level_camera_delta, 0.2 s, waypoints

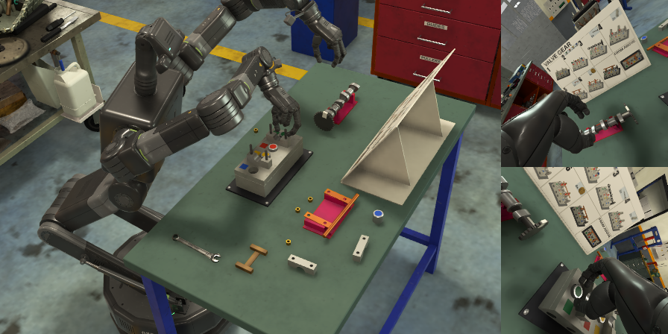R 18 1170 1470, -15 96 -25, 87 0 -50, 28, tips 16 24 124, 23 68 126, 6 67 125, -10 43 56, -22 42 51. L 165 1058 1664, 0 100 0, -89 0 46, 35, tips 14 -22 124, 24 -71 125, 7 -72 125, -10 -40 66, -21 -39 60. Camera 2119, -5 67 74, 100 7 0

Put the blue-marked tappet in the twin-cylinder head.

R503468491501500500512t500495500i500507500m500508500r500498506l500499503 L499500499501501501501t500500500i500501500r500500500l500500500
